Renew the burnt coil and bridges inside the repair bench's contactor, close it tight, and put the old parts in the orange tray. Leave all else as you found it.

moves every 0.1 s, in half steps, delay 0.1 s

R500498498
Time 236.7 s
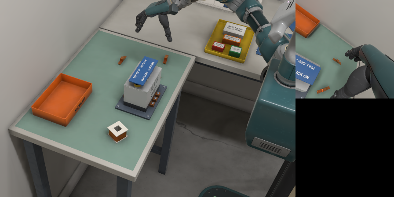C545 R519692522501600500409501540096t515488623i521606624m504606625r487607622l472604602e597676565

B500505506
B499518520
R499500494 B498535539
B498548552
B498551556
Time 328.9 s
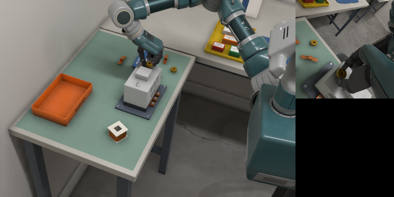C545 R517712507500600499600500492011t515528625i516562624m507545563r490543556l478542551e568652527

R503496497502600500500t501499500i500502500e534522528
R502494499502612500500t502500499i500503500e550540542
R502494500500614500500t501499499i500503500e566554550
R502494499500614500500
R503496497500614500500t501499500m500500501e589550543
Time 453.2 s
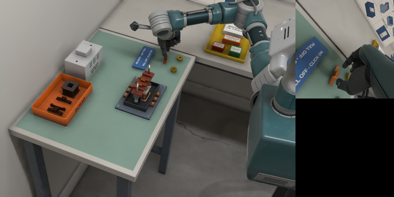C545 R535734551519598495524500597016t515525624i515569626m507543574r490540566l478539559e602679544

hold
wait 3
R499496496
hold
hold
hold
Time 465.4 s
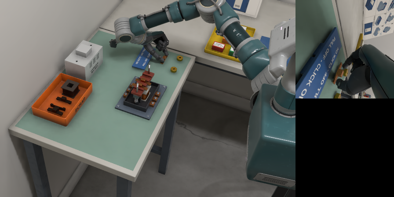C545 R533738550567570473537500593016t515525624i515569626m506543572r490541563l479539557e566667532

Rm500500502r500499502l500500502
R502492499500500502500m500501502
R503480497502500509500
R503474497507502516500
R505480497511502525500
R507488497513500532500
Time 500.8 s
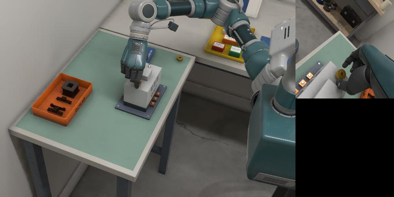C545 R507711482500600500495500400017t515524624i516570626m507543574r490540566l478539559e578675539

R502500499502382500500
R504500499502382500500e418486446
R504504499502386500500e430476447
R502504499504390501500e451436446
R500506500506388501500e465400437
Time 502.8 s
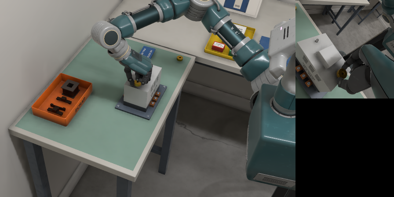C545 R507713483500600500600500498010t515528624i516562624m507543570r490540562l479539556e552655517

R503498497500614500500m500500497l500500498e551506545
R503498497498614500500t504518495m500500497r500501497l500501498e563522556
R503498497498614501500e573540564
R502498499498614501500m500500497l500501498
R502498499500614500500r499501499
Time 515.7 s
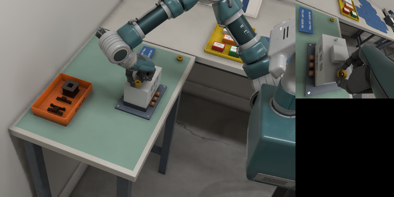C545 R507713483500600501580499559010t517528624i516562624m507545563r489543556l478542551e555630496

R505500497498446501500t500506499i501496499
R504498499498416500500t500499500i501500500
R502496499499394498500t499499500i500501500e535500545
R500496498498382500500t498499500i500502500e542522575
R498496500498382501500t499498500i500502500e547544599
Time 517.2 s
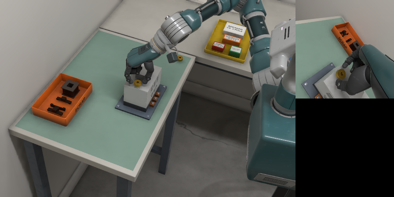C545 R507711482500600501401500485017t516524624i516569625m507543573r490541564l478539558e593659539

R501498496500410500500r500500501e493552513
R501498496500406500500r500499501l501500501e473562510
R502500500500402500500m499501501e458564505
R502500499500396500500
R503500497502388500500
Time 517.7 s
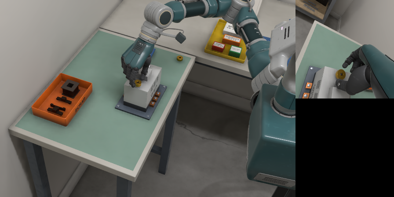C545 R507711482500600500446500416017t516524624i516569625m506543574r490540566l479539560e590673542

R503498495502384500500t499499500
R503498497500382500500i499500500e406498462
R502500499500382500500
R502500499502382500500e411486449
R504502499504384499500
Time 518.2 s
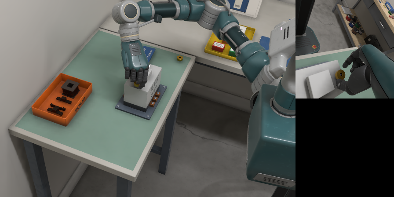C545 R507711482500600499546499411018t515524624i515570625m506544574r490540566l479539560e568675535

R502502499504386499500e429474445
R502506499502388500500e449438445
R502504499504388501500e467400439
R504504501504396501500e479402440
R502502500502436500500
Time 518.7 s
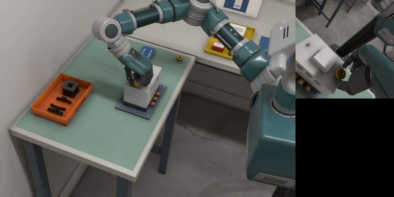C545 R508713482500600500600500493018t515524624i515570625m506544574r490540566l479539560e553662521

R500500500500476500500
R500500502
R500500498502500500500
R503498497t500503500i500498500
Rt500509500i500492500
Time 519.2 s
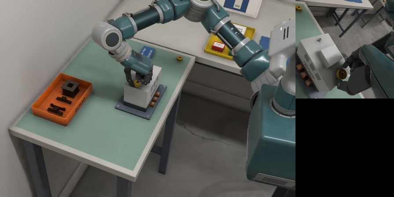C545 R507713483500600500599500513018t515524624i515570625m506544574r490540566l479539560e551656516

Rt500507500i500493500
Rt501505499i501497499m500500499l500500499
Rt501510496i501494497m500500497r500500497l500500498
Rt502517494i502488495l501500497
R502500499500510500500m500500497r500500497e500496500
R502498499500550500500t502518495i502488496m500500497r500500497l501501497e510498510
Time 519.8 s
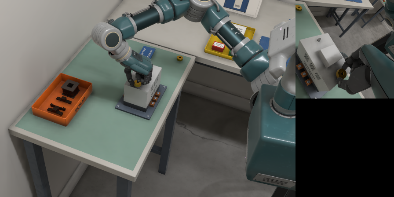C545 R507713483500600500599500513010t515528624i516562624m506544572r490540564l479539558e551656516

R502498499500590500500m500500497
R502500500500610500500m500500497r500500497l500500498e539510538
R504498499498614500500m500500497r500501497l500500498
R504498499498614501500
R502500499500614502500t505517495m500500497r500501498l500501498e573534564
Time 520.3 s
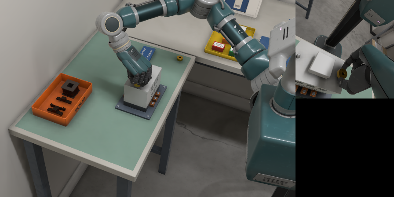C545 R507713483500600501582500442010t513528624i516562624m506544567r490540559l479540554e559656523

R502498499500616500500
R502498499498616500500t506517495m500500497r500501498l500501498
R503498497498614501500
R501498496500612502500e591502531
R501498496500606502500t506515496i501486496m500501499r500501499l500501500
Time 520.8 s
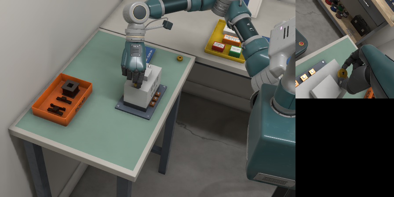C545 R507713483501600501493501400009t513530623i516563624m506544563r490542557l478541551e580662537

R501498496498600501500e567492513
R501498496498592501500
R501498496500584502500
R501500496500580500500
R501500496500580500500e506494499
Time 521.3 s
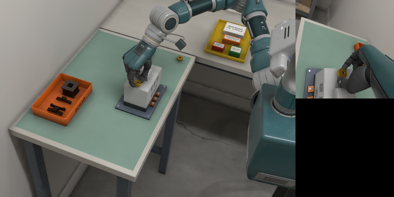C545 R507713483501600500419500441009t515530624i515564624m506545562r490542556l478542551e596659540

R501498496500580500500e489510502
R500498498501584502500e471514500
R500498498502594500500e451498491
R501498496500604500500
R501498496500610502500
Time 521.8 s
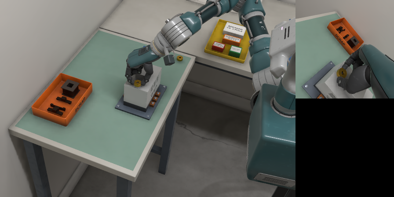C545 R507713483501600499401501513009t516530624i515564624m506545562r490542556l478542551e591658538

R500498498502612500500e412438439
R500498498502614500500
R500498498502614500500e415448425
R502500499500614500500e425458425
R502498499500614498500
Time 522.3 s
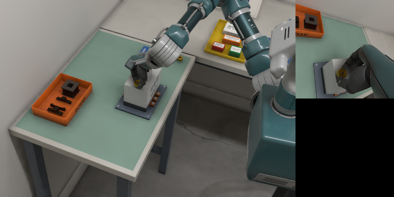C545 R507713483500600499458501591010t516529624i515563624m506545562r490542556l478542551e569645523

R502500499500614498500e441490443
R502500499500612498500e456482443
R504500499500598498500
R506500499500582500500e481478457
R506502499500572500500e495440425
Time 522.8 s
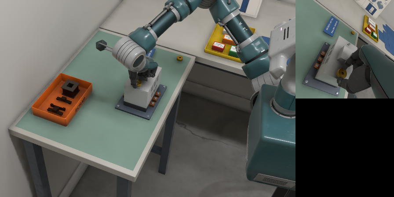C545 R507713483500600500552500585009t515529624i515563625m506545562r490542556l478542551e555640509

R504500499500552500500t501517495i502487495r499501500e500436422
R502498499500524502500
hold
R502500500500500500500
hold
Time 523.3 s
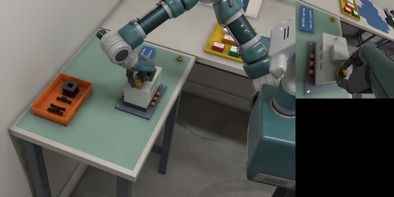C545 R507713483499600500580501561010t515528624i516562624m506545562r489543556l478542551e555630497

Rt502517495i502488496
R502498499500484500500t501508498i501494498
R502500499500462500500t500499500i500499500
R502498500500432500500i500501500e519486504
R500496500500404500500t499499500i500502500e531492524
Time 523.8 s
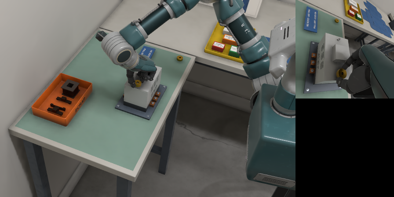C545 R507713483500600500572500570011t516527624i515562624m506545562r489543556l478542551e556629497

R498496500502386500500t499498500i500503500e539512560
R495496503502380500500e543534590
R494494501500380502500i500502500e552550602
R497494495500382502500e561566609
R501492494501382502500t500499500m500499503r500498502l500499502
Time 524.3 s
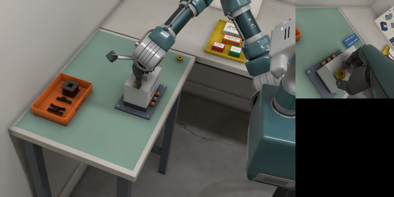C545 R507712484501600499483501599015t515525624i515565624m506545562r489543556l478542551e566634513

R501494496501382502500i500502501m500498507r500498504l500499503
R501498494502386500500i500503501m500498508r500498507l501498505
R501500496500390500500m500498504l501499503
R501500496500394500500i500502500m500501505r500500502l500500503e576570552
R500498498500402502500r500500502l500500502
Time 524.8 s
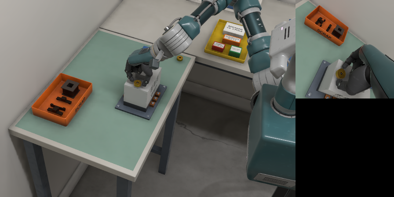C545 R507712483501600500406501535017t515524624i515569625m506542570r490541562l478540556e587652535

R501498496500408502500m500501504
R501500496500410500500r500500502l501500501
R500500498500412500500r500500502l501500501e502556517
R500498498500412500500e484566515
R504500501500406500500e466562506
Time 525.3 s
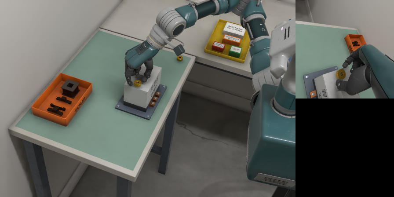C545 R507711482501600500412501453018t515524624i515570625m506543574r490541565l478540558e595665541

R504500499500400500500l500499501
R503500497500392500500
R502500499502386500500
R502500499502382500500l501500500
R502500499500382500500
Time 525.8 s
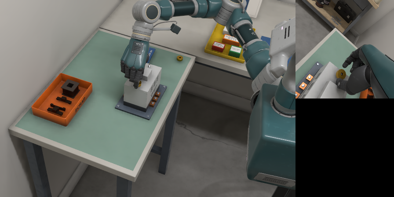C545 R507711483500600500484500401016t516525624i515570625m506543574r490540566l478539559e581674540

R502500499500382498500e405486449
R502500499502382499500
R502500499504384501500e422482445
R502504499504388501500e440462447
R502504499504388501500e456418441
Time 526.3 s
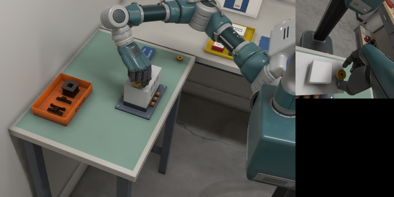C545 R507712483500600499578499438018t515524624i515570625m506543574r490541566l479539559e558673528

R502504499504386501500e470396436
R502502500504414501500e483420449
R502500500502458500500
hold
R500500500
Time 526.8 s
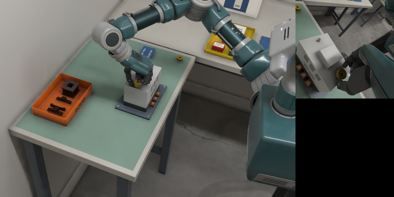C545 R507713483500600500599500512018t515524624i515570625m506543574r490541566l479539559e552655516

Ri500501500
Rt500506500i500495500
Rt500511500i500489500
Ri500489500
Rt500502499i500500499
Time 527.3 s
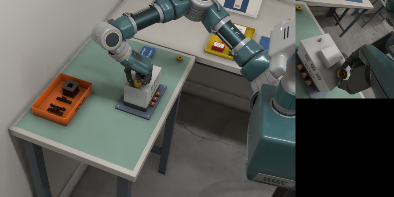C545 R507713483500600500599500512013t515527625i515566625m506543574r490541566l479539559e552655516

Rt501508497i501496498m500500498r500500498l500500499
Rt501515494i502490495m500500497r500500497l500500497
Rt502518494i502487495m500500497l501500497
Rt501519494i502486495m500500497r500500497
R505498497500530500500t501519495i502486496m500500497r500500497l501501498
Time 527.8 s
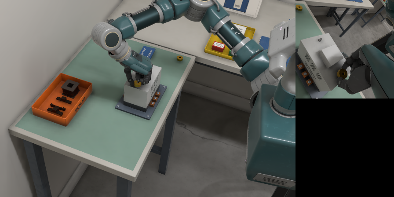C545 R507713483500600500599500512009t515528624i516563624m506543572r490540563l479539557e551655516

R505498497500576500500m500500497l500500498e518506521
R505498497500606500500m500500497r500500497l500500498
R503498495498616500500t502519494m500500497l500500498e549506544
R503500495498620500500t503519494m500500497r500501497l500501498
R501498494498620500500e572534564
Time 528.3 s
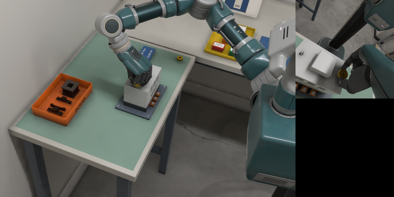C545 R507713483500600501586500449009t514529624i516562624m506543567r490540559l479540554e558656522

R501498496498620500500m500500497r500501498l500501498
R501498496500620502500
R499498496500618502500
R499498496500618502500t504518495m500502499r500501499l500501499e595504534
R499498498498612501500t503515496i501489496
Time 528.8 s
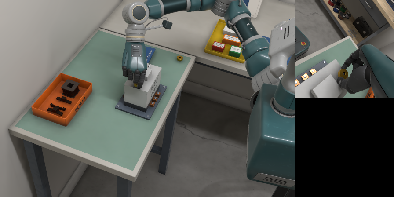C545 R507713483501600501496501400008t514530624i516563625m506543563r490541557l478541551e580662537

R499498498498600501500t503512497i501490497r500501499e569490514
R497498497498592501500t502506499i500495499r500501499
R497498497500586502500
R499498498500582500500t500507498e521486499
R500498498500580500500e504502501
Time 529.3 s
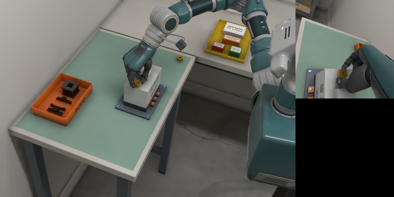C545 R507713483500600500419500441011t517529625i516564625m506545563r490543556l478542550e596659539

R500500500500582500500t500509498i501493498e487516503
R500500502500586500500e469518501
R498498501500576502500e462514497
R498498500500544502500
Rt503511497i500492498
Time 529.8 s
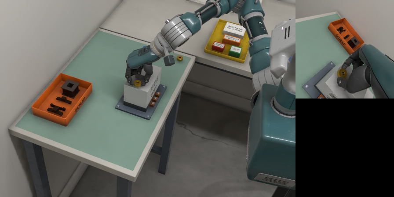C545 R507713483500600500400500509011t514529624i516563625m506545563r490543556l478542550e591660539

Rt505514496i501490497
Rt505516496i501489497
R500498498t503509498i501493498
Rt500501500i500499500
Rt500499500i500501500
Rt500499500i500502500
